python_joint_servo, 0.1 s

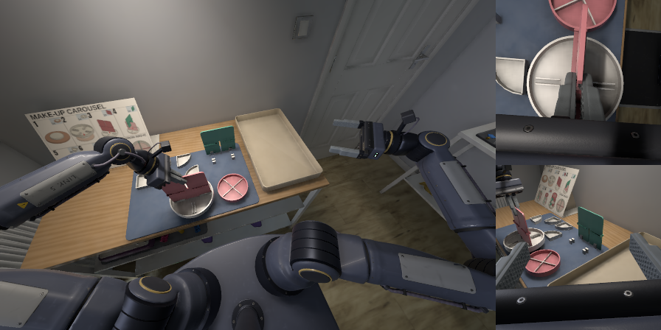R joints -55 -60 -67 101 4 71 98, 324 -405 324, 62 78 -13, 79 -61 6, 110. L joints 49 40 77 110 144 -61 -49, 407 107 178, 0 -47 -88, -100 1 0, 5. Torso joints 484. Base. Camera 41 -23 689, 56 -18 -81, -30 -95 0
right.servo_j([-0.956, -1.050, -1.176, 1.762, 0.067, 1.236, 1.703])
right.gripper.move(0.110)
left.servo_j([0.856, 0.699, 1.345, 1.917, 2.509, -1.067, -0.854])
left.gripper.move(0.005)
torso.move(0.484)
base.move(0.000, 0.000, 0.000)

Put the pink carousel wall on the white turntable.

left.servo_j([0.855, 0.701, 1.340, 1.918, 2.505, -1.065, -0.855])
left.gripper.move(0.030)
